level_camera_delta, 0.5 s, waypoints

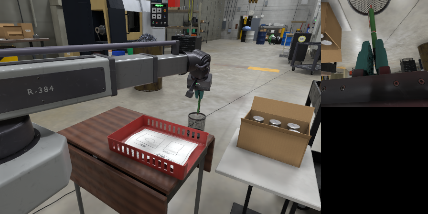R 180 281 839, 17 88 44, -93 0 36, 8. Base. Camera 1184, 1 38 92, 100 -2 0

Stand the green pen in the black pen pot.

R499559500498500501492
